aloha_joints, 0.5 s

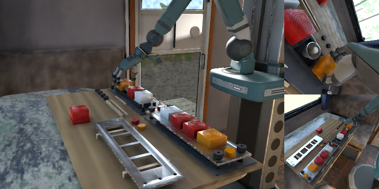R joints 24 18 127 -8 -33, 519 -211 382, 3 -37 -93, 100 3 2, 50, tips 16 14 124, 24 79 125, 7 79 125. Torso joints 488. Base. Camera 941 862 681, -41 -86 -30, -90 43 0
[0.419, 0.307, 2.222, -0.139, -0.568, 0.53, 0.016, 0.014, 0.124, 0.024, 0.079, 0.125, 0.007, 0.079, 0.125, 0.488, 0.000, 0.000, 0.000]

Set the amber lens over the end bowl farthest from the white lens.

[0.420, 0.316, 2.209, -0.121, -0.570, 0.53, 0.016, 0.013, 0.124, 0.024, 0.080, 0.125, 0.007, 0.080, 0.125, 0.488, 0.000, 0.000, 0.000]
